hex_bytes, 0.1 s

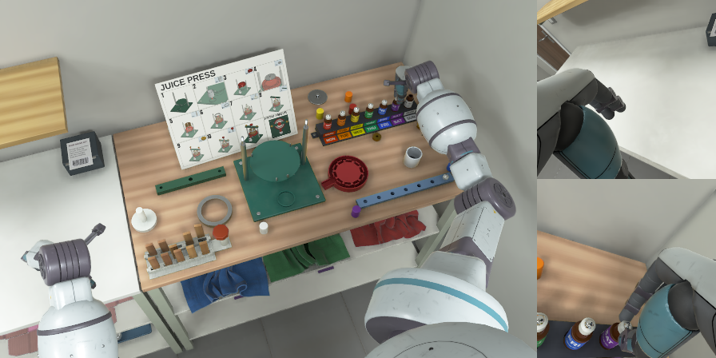R 440 1307 1171, 0 100 2, 12 -2 99, 0, tips 15 43 152, 25 72 155, 9 55 79. L -511 1116 445, 0 100 0, 91 0 -41, 119, tips 21 14 152, 30 -130 154, 6 -130 154. Base. Camera 1406, -1 84 54, 100 1 0

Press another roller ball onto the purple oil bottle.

800800800800800800FFF800800800800800800800800800800800800800800800000800800800800800800800800800800800800
